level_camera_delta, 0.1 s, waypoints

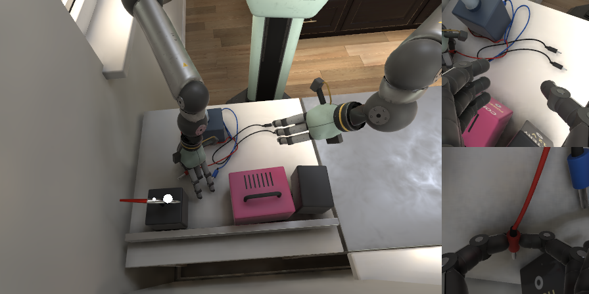R -145 694 279, -19 96 -21, 63 -4 -77, 8, tips 0 -15 128, 23 94 136, 0 10 129, -23 90 139. L 156 515 333, -52 77 38, 80 29 52, 60, tips 0 40 145, 23 -38 146, 0 -38 147, -23 -38 147. Base. Camera 1470, -5 88 47, 100 6 0

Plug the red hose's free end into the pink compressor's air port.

R528432521501457501492t500508495i500491506m500487492r500490505 L500500501500500501500t500500500i500500500m500500500r500499500 B500500500
